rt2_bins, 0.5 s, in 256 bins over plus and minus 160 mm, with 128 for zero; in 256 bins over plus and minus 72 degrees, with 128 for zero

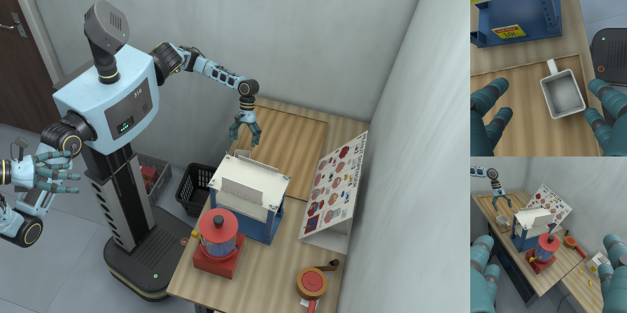R 247 -332 623, 51 75 -41, 85 -41 33, 112, tips 19 -66 131, 19 66 131, -19 66 131, -19 -66 131. L 348 351 166, 25 -47 -85, -97 -12 -22, 84, tips 18 50 131, 19 -50 131, -19 -50 131, -19 50 131. Base. Camera 938 -624 1480, -34 52 -78, 83 56 2

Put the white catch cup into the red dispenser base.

0 128 128 128 128 128 128 0 128 128 128 128 128 128 128 128 128 128 128 128 123 129 88 124 145 155 63 128 128 128 128 128 128 128 128 128 128 128 128 128 128 128
